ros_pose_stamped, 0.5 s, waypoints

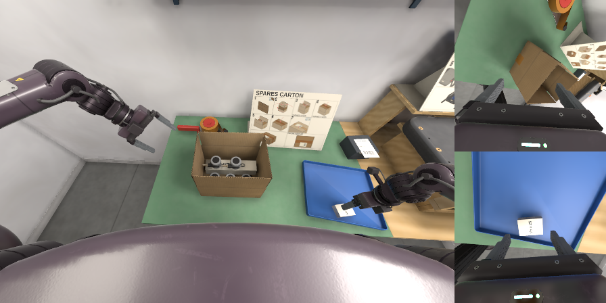R 267 -518 857, 0 0 -100, 13 -99 0, 84. L 463 239 1045, -2 -58 -82, 48 -72 50, 110. Base. Head 0 57. Camera 124 -1 1487, 54 0 -84, 0 -100 0
right_pose: {position: {x: 0.2672, y: -0.5176, z: 0.8573}, orientation: {x: 0.998, y: 0.064, z: -0.001, w: 0.000}}
right_gripper: {position: 0.0840}
left_pose: {position: {x: 0.4627, y: 0.2386, z: 1.0446}, orientation: {x: 0.925, y: 0.232, z: -0.082, w: 0.291}}
left_gripper: {position: 0.1099}
base: {forward: 0.0000, left: 0.0000, turn_left: 0.000}
head: {pan: -0.001, tilt: 1.000}

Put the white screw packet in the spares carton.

right_pose: {position: {x: 0.2630, y: -0.5199, z: 0.7832}, orientation: {x: 0.998, y: 0.060, z: -0.002, w: 0.000}}
left_pose: {position: {x: 0.4629, y: 0.2385, z: 1.0444}, orientation: {x: 0.925, y: 0.232, z: -0.082, w: 0.291}}
